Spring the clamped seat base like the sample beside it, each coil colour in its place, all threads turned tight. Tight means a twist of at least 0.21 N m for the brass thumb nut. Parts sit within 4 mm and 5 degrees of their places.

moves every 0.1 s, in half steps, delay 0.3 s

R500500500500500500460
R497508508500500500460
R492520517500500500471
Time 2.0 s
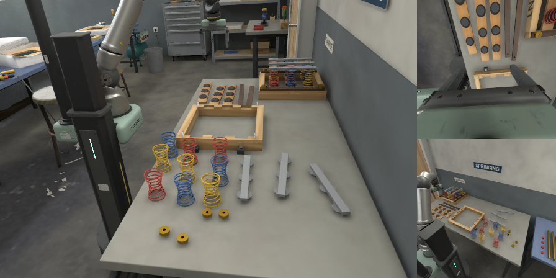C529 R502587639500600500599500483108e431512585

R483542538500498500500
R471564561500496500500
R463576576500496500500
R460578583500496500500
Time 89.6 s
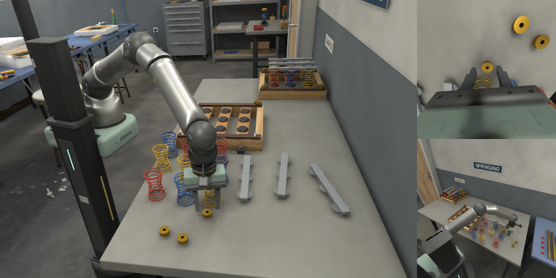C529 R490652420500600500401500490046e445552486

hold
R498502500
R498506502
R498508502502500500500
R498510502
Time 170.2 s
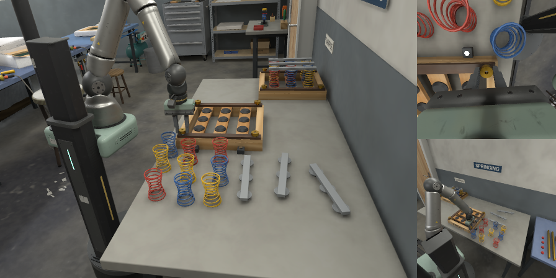C529 R465642522501600500405501531029e425509556

R498500500500614500500
R498500500500614500500
R498500498500616500500
R500502498500616500500
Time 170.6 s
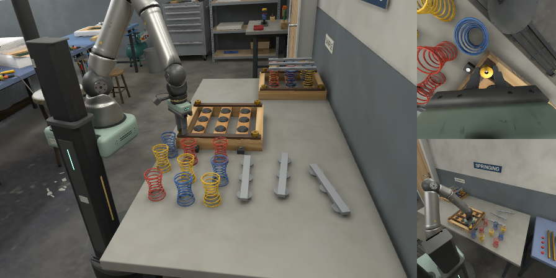C529 R465642522501600500473500596029e428512565

R500502498498614500500
R500502498498614500500
R500502498500608500500
R498500498500566500500
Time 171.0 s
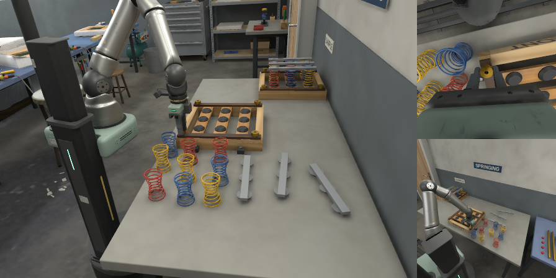C529 R465642522501600500547500588029e432518576

R498502498498514500510e508514517
R498502498500456502500
R500502500500408502500
R500500500500386500500
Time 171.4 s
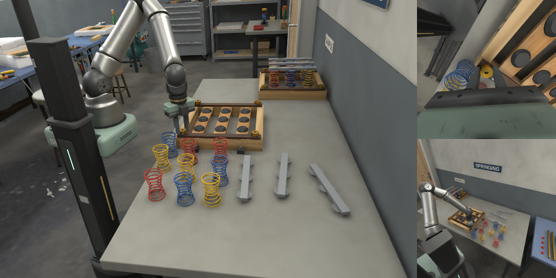C529 R465642522501600499583500555038e435523584

R500498500500382500500
R500498500500384500500
R500500500500384500500
R500500500500384500500
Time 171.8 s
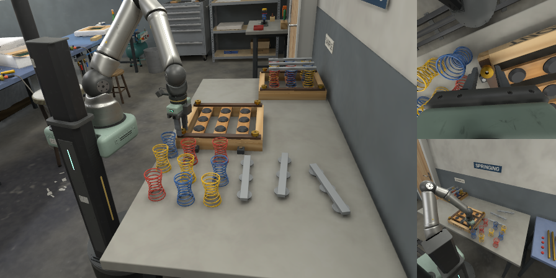C529 R465642522500600500509500600039e431517574

R500500500500384500500
R500500500500384502500
R500500500498384502500
R500500500500384500500
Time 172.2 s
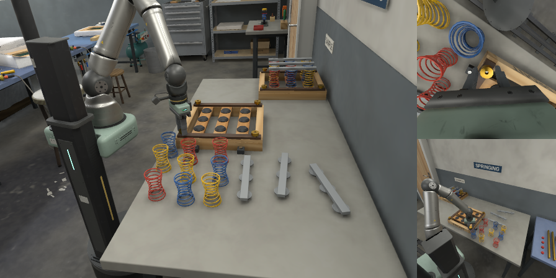C529 R465642522501600500437501578039e428511563

R500500500500384500500
R500500500500384500500
R500500502500384502500
R500498500500386502500
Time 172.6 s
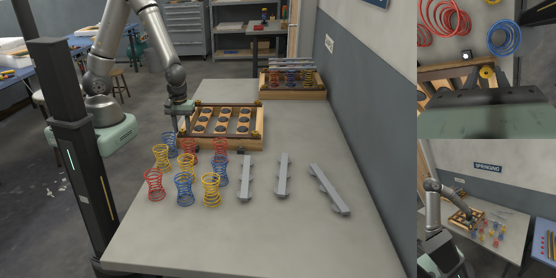C529 R465642522501600499401501489039e425508555

R500500500500384502500
R500500500500384500500
R500500500500386500500
R500500500500386502500
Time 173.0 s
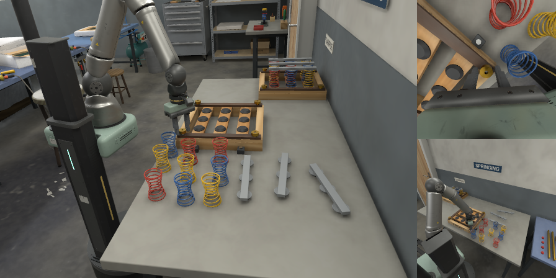C529 R465642522500600499436499423039e423507548

R500500500500384502500
R500500500500384500500
R500500500500384500500
R500500500500384502500
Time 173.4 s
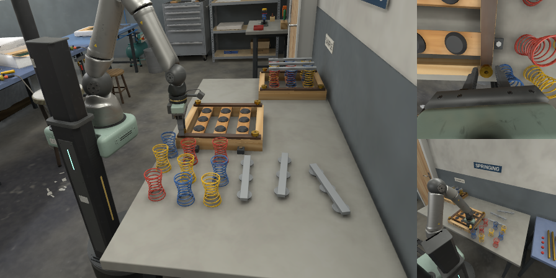C529 R465642522500600499519499402039e421506542

R500500500500384502500
R500500500500384500500
R500500500500384500500
R500500500500384500500
